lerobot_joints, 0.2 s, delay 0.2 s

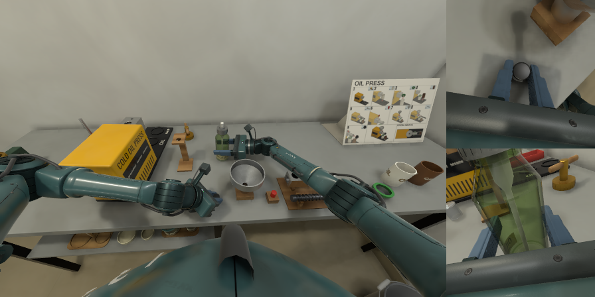R joints 54 14 -63 49 -41 52 -96, 587 53 60, 12 98 -16, 99 -12 0, 57. L joints 68 44 -102 130 -152 55 57, 372 44 17, 43 -44 -79, -72 -69 0, 22. Torso joints 378. Base. Head 3 43. Camera 111 5 491, 73 4 -68, 6 -100 0
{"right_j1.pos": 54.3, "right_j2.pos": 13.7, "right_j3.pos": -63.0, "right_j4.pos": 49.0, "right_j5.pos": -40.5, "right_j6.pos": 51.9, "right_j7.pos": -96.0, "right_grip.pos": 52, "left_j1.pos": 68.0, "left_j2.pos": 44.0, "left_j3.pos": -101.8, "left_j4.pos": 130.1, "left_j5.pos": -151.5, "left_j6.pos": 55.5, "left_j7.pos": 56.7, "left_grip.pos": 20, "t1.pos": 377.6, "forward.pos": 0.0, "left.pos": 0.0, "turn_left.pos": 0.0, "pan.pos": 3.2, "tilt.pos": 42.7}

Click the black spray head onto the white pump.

{"right_j1.pos": 53.8, "right_j2.pos": 13.4, "right_j3.pos": -63.1, "right_j4.pos": 48.1, "right_j5.pos": -40.8, "right_j6.pos": 52.2, "right_j7.pos": -97.0, "right_grip.pos": 43, "left_j1.pos": 71.4, "left_j2.pos": 44.9, "left_j3.pos": -99.2, "left_j4.pos": 132.2, "left_j5.pos": -145.7, "left_j6.pos": 58.1, "left_j7.pos": 56.4, "left_grip.pos": 0, "t1.pos": 377.1, "forward.pos": 0.0, "left.pos": 0.0, "turn_left.pos": 0.0, "pan.pos": 3.2, "tilt.pos": 42.7}
